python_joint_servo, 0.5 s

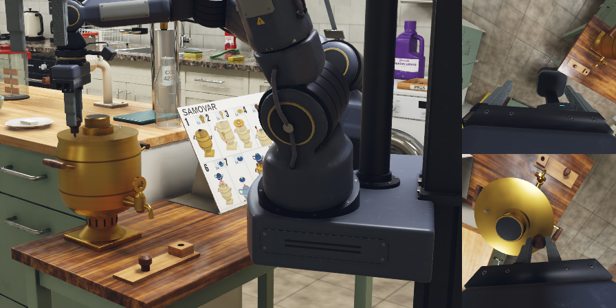R joints 9 61 44 55 -57 85 -159, 628 -152 1015, 0 0 -100, -14 99 0, 27. L joints -9 16 1 78 -20 90 10, 461 244 1214, 0 0 -100, 0 -100 0, 110. Torso joints 577. Base. Camera -104 1183 1289, 26 -94 -23, -96 -27 0
right.servo_j([0.164, 1.070, 0.765, 0.955, -0.996, 1.489, -2.778])
right.gripper.move(0.027)
left.servo_j([-0.158, 0.275, 0.012, 1.356, -0.348, 1.571, 0.180])
left.gripper.move(0.110)
torso.move(0.577)
base.move(0.000, 0.000, 0.000)

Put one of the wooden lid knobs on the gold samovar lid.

right.servo_j([0.169, 1.079, 0.762, 0.959, -0.996, 1.478, -2.778])
right.gripper.move(0.001)
